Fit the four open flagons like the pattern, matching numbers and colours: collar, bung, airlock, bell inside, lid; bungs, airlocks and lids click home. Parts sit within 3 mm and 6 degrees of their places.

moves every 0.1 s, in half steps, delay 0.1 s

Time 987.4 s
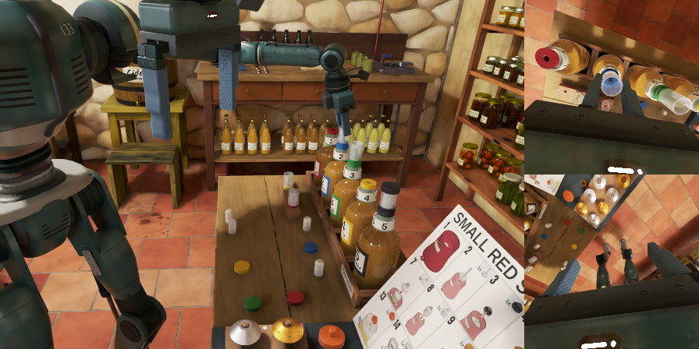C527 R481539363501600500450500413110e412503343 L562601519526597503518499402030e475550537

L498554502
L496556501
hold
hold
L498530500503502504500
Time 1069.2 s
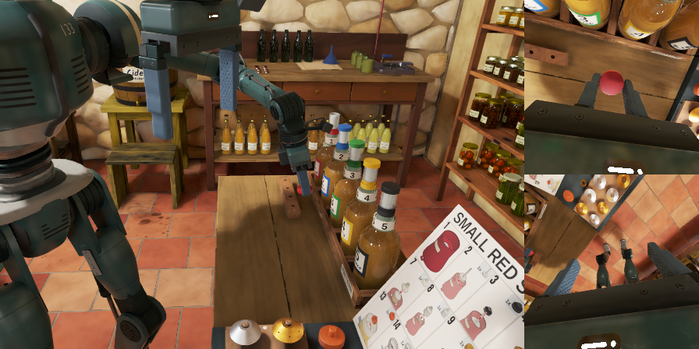C527 R482540363500600500450500413110e412503343 L530618473525597502510499401037e475558535

L516454595502494500500
L518456595500492500500
L518460595500492500500
L520460595500492500500
L522460598502494500500
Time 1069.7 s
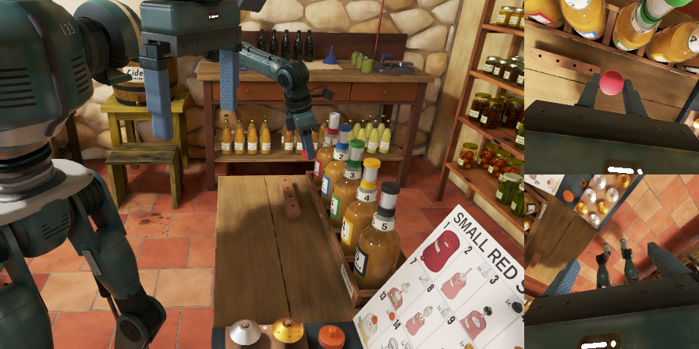C527 R482540363500600500450500413110e412503343 L535606500525597504517500401037e465544548

L524462596502494500500
L524464596502492500500
L528466596500492500500
L532466597500492500500
L536468595502494498500
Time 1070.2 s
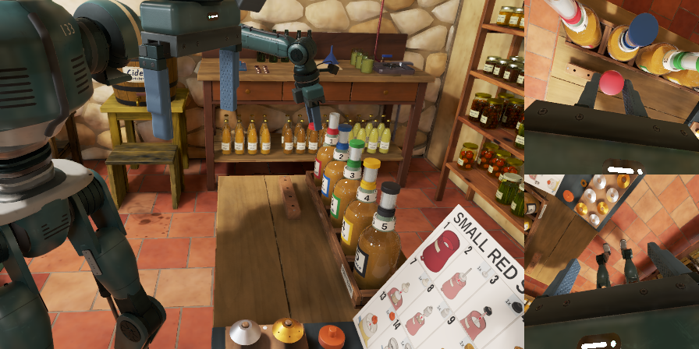C527 R482540363500600500450500413110e412503343 L542596527525597506524500403037e460537552

L543472592502494498500
L555476586502492500500
L563482577502492500500
L556494550
L543502524
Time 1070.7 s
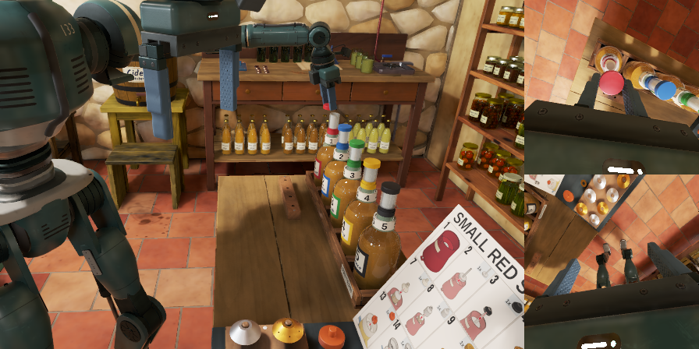C527 R482540363500600500450500413110e412503343 L557590548524597507529500404037e468544546

L523502507502498498500
L508500499
hold
hold
L498512498
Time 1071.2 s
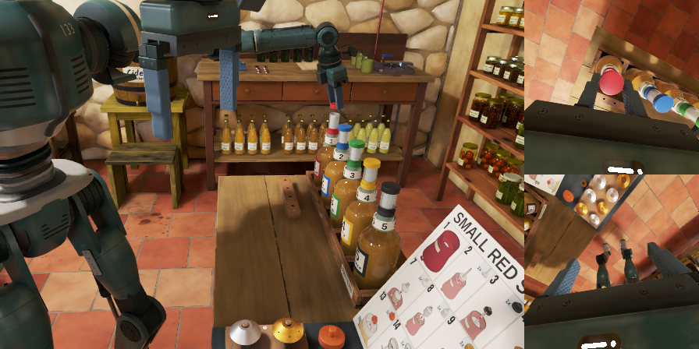C527 R482540363500600500450500413110e412503343 L560590549525596508530500404037e471546543

L496520499
L496522499
L500518500
L500516500
L500518500
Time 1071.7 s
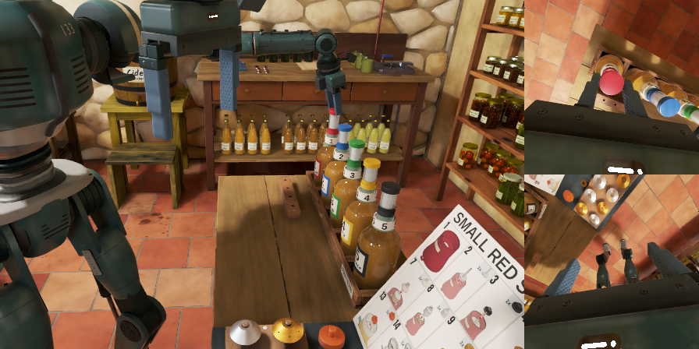C527 R482540363500600500450500413110e412503343 L559596548525597508530500405037e470547543

L500520500498500502500
L500524502
L500528502
L498534502501500504500
hold
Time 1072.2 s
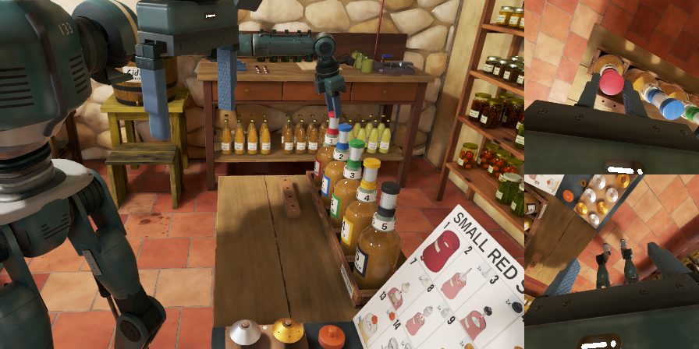C527 R481539362501600500450500413110e412503343 L559597549526596507530499405037e470547543

hold
L500518500
L500506500501500504508
L500502500
L500500500500500500513
hold
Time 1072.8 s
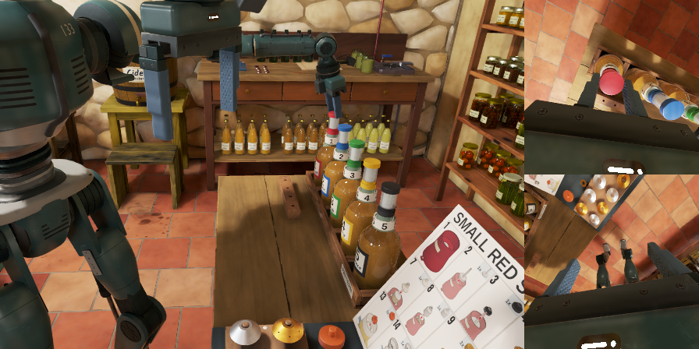C527 R482540363500600500450500413110e412503343 L559598549525597507530500405042e470547543

hold
hold
L500496500
L496478499
L488460498500500500540
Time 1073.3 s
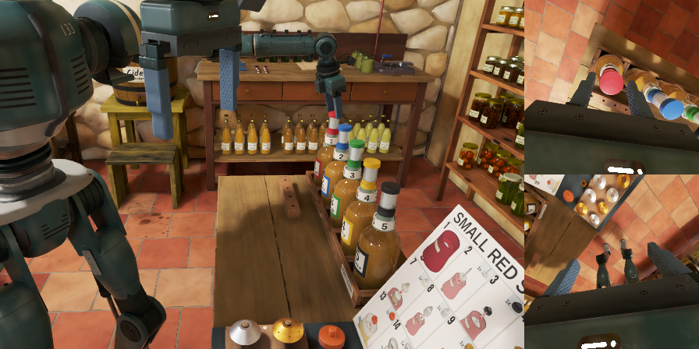C527 R482540363500600500450500413110e412503343 L559596548525597507530500405051e470547544

L460456497500500500540
L432460493500500500540
L416468493500500500540e424422557
L412476491500502500538
L426486493498500502500
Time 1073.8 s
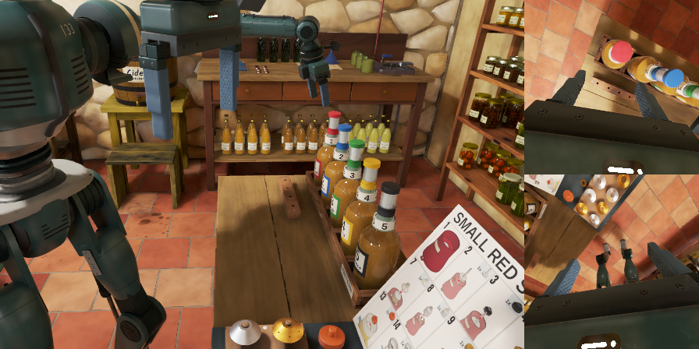C527 R482540363500600500450500414110e412503343 L541585547526596508529501404090e453530556

L448494495
L474500499
L492500499
hold
hold
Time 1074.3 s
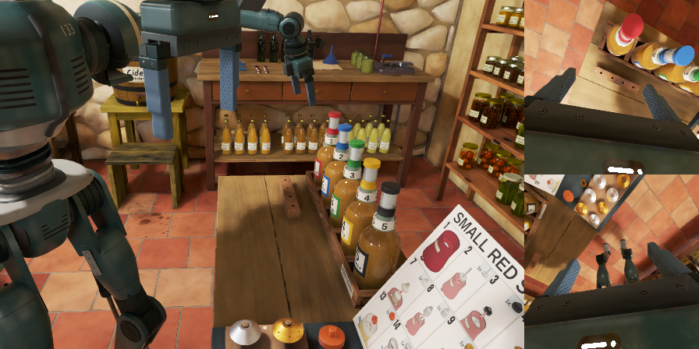C527 R482540363500600500450500413110e412503343 L534585546525597508530500405110e447525558

hold
hold
hold
hold
hold
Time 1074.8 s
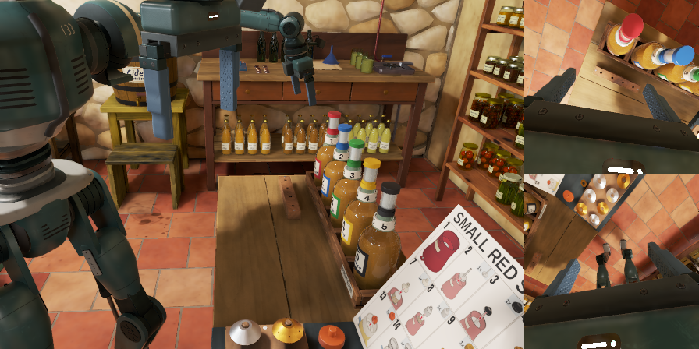C527 R482540363500600500450500413110e412503343 L534585546525597508530500405110e447525558

hold
hold
hold
hold
hold
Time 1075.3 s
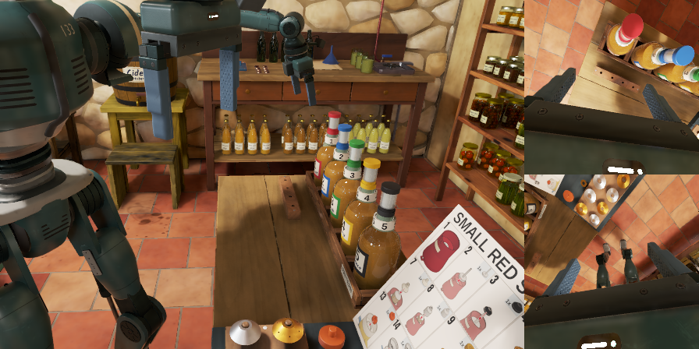C527 R482540363500600500450500413110e412503343 L534585546525597508530500405110e447525558

done
